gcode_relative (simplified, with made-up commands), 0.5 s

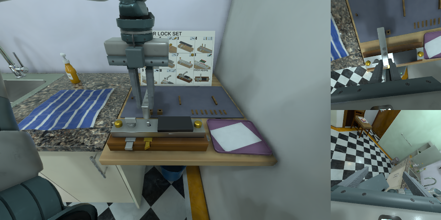R -145 -2 443, -37 78 -51, 59 62 52, 128. L 382 200 137, 1 1 -100, 34 -94 -1, 22. Base. Head 22 39. Camera 132 33 350, 72 30 -63, 38 -92 0

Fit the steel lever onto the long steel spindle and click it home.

T2 G91 G1 X-2.1 Y-2.0 Z-2.9 A0.0 B0.0 C0.0 S9.7
